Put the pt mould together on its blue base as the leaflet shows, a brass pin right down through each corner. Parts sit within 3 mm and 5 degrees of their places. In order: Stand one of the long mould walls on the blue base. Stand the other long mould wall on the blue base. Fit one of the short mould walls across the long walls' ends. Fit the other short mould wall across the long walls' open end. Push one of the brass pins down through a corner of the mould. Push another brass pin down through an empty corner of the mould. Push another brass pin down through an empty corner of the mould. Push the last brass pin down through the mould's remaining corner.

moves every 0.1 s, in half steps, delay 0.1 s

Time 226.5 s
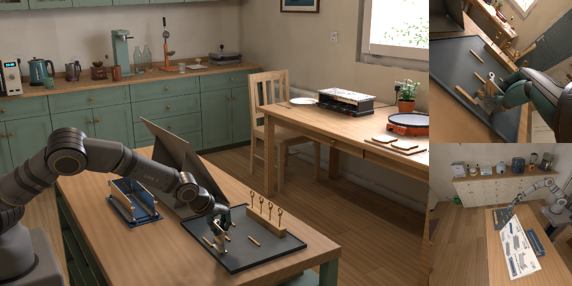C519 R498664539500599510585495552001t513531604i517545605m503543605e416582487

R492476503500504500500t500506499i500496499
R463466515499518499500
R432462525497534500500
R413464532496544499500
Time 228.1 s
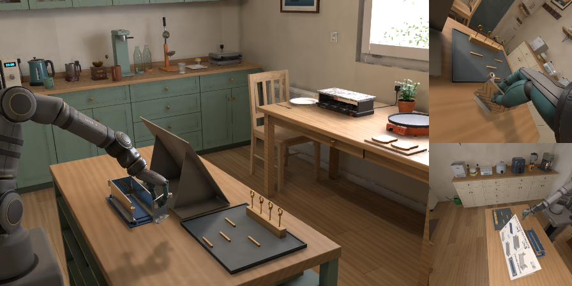C519 R453649561505600501593495464000t513531605i518544605m503543606e374562523

R416468607493576505500
R430472615493574505500i500497499m500496498
R446474618495570506500
R464484604496558507500
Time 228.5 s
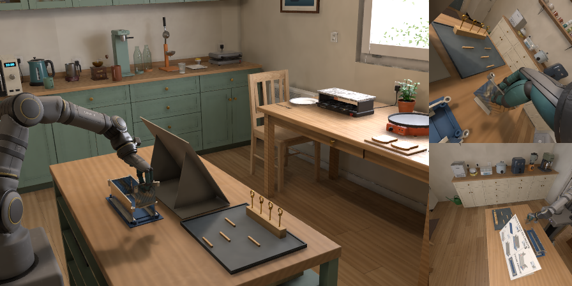C519 R440644577504600496572494431000t513531605i518545605m503542606e372569535

R478498579498542506500
R487506550499526504500
hold
hold
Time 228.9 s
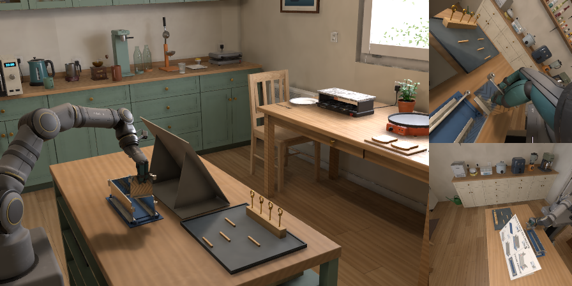C519 R436643589500600494554495416000t513531605i518545605m503542606e377583548

hold
hold
hold
hold
hold
